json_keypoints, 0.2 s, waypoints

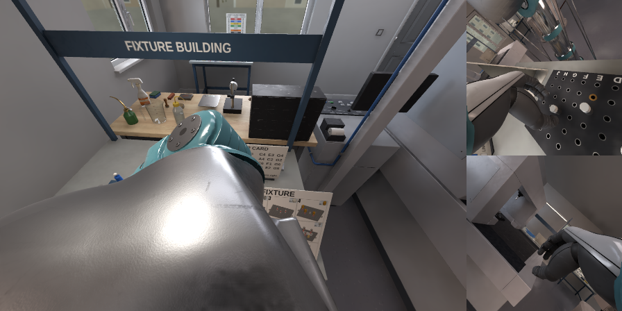R 499 -276 448, 56 0 -83, 83 0 56, 26, tips 15 26 125, 24 67 125, 6 67 126. L -136 424 74, 0 0 -100, -71 71 0, 48, tips 15 -15 125, 24 -78 125, 7 -78 126. Base. Head 80 46. Camera 31 80 732, 12 69 -72, 99 -17 0
{"right": {"points": [431.5, -275.8, 547.5, 480.4, -276.2, 435.5, 518.2, -276.2, 461.4], "thumb": [15.3, 26.3, 124.5], "index": [24.1, 66.8, 125.3], "middle": [5.9, 67.4, 125.5]}, "left": {"points": [-135.5, 424.4, 193.6, -159.7, 448.5, 73.7, -111.8, 400.4, 73.5], "thumb": [15.2, -15.1, 124.6], "index": [23.8, -78.2, 125.2], "middle": [6.6, -77.9, 125.5]}, "base": [0.0, 0.0, 0.000], "head": [1.398, 0.796]}

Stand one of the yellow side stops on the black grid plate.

{"right": {"points": [431.5, -275.7, 547.4, 480.4, -276.4, 435.5, 518.2, -276.4, 461.4], "thumb": [15.5, 26.4, 124.5], "index": [24.1, 66.9, 125.3], "middle": [5.9, 67.5, 125.5]}, "left": {"points": [-135.6, 424.5, 236.6, -159.9, 448.7, 116.6, -111.6, 400.2, 116.6], "thumb": [15.3, -15.3, 124.6], "index": [24.0, -78.2, 125.4], "middle": [6.6, -78.1, 125.6]}, "base": [-0.1, 0.1, 0.000], "head": [1.395, 0.797]}
